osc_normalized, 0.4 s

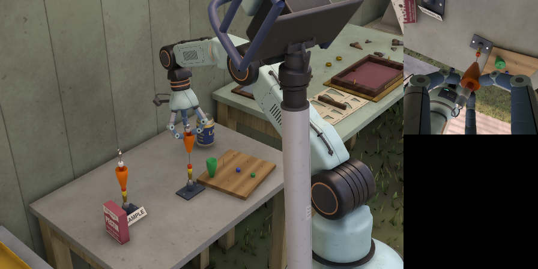R 546 -13 221, -29 7 -95, -4 -100 -6, 31, tips 0 -29 134, 21 12 132, -16 9 130. Base. Camera -591 917 1119, 65 -56 -52, -66 -75 -2

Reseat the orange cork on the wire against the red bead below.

[0.000, 0.003, 0.002, 0.000, 0.000, 0.000, 0.87, 0.000, 0.069, -0.040, -0.072, -0.041, -0.072, 0.060, -0.031, -0.043, 0.000, 0.000, 0.000]
